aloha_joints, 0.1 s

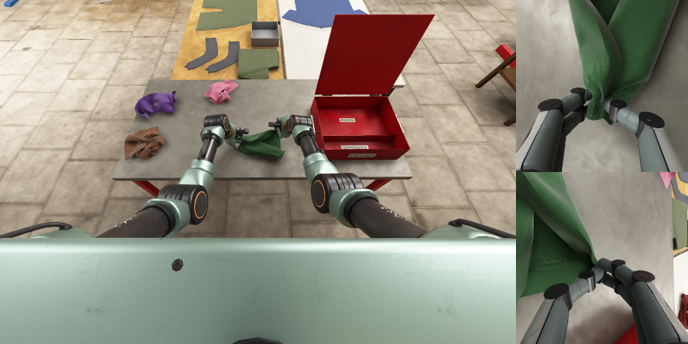R joints 35 -9 41 7 -39 -1, 715 -96 918, 59 22 -78, 80 -7 59, 0, tips 0 -6 146, 12 3 147, -12 6 147. L joints 30 -10 52 4 -60 2, 649 88 906, 36 -24 -90, -93 -5 -36, 0, tips 0 5 142, 12 -10 145, -12 -11 145. Torso joints 896. Base. Head 0 63. Camera 118 0 1637, 45 0 -89, 0 -100 0
[0.525, -0.176, 0.914, 0.074, -1.054, 0.035, 0.00, 0.000, 0.005, 0.142, 0.012, -0.010, 0.145, -0.012, -0.011, 0.145, 0.614, -0.155, 0.715, 0.115, -0.680, -0.019, 0.00, 0.000, -0.006, 0.146, 0.012, 0.003, 0.147, -0.012, 0.006, 0.147, 0.896, 0.000, 0.000, 0.000, 0.001, 1.101]

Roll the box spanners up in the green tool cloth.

[0.525, -0.176, 0.912, 0.074, -1.037, 0.031, 0.00, 0.000, -0.010, 0.133, 0.012, 0.005, 0.138, -0.012, 0.005, 0.138, 0.620, -0.154, 0.694, 0.122, -0.641, -0.030, 0.00, 0.000, 0.019, 0.129, 0.012, -0.017, 0.135, -0.012, -0.015, 0.136, 0.896, 0.000, 0.000, 0.000, -0.001, 1.100]
